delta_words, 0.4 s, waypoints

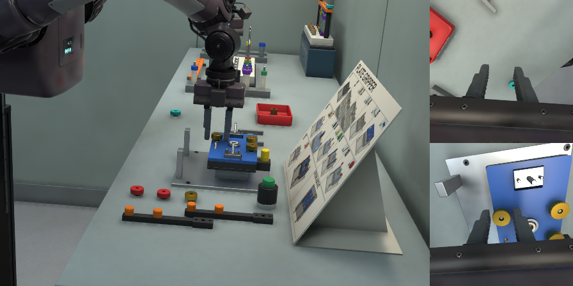R 33 444 1397, 0 100 0, 99 0 -11, 33. L 35 343 1728, 0 100 0, -83 0 -56, 36. Base. Camera 525, 2 32 95, 100 -6 0

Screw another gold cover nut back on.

R away 1 ccw 51 L right 0 tipaway 0 B501500500
